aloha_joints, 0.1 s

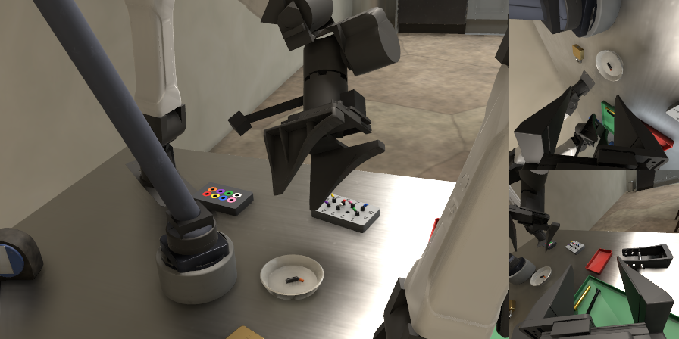R joints -36 16 138 77 23 42, 276 -250 117, 30 92 -25, 94 -33 -9, 75. L joints 60 6 112 38 47 1, 128 -47 105, -44 -60 -67, 76 15 -64, 75. Camera -183 -531 442, 41 79 -46, 86 -50 -8
[1.039, 0.111, 1.955, 0.658, 0.816, 0.022, 1.00, -0.636, 0.279, 2.411, 1.340, 0.410, 0.735, 1.00]

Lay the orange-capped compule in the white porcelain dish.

done
